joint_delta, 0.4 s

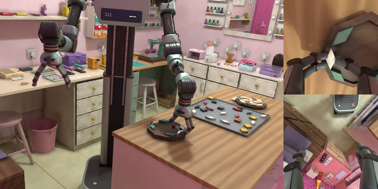R joints 29 7 85 7 -114 -91, 553 -283 242, 0 0 -100, 0 100 0, 126, tips 0 -75 146, 12 74 147, -12 74 147. L joints 25 9 51 8 -76 41, 534 323 29, 0 0 -100, -69 -73 0, 16, tips 0 18 130, 12 -15 131, -12 -15 131. Torso joints 931. Base. Camera 1719 21 629, -94 8 -33, 5 100 8

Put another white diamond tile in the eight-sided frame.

R500500499500500500500 L503501491501507498485t500491495i500507497m500507497 B500500500
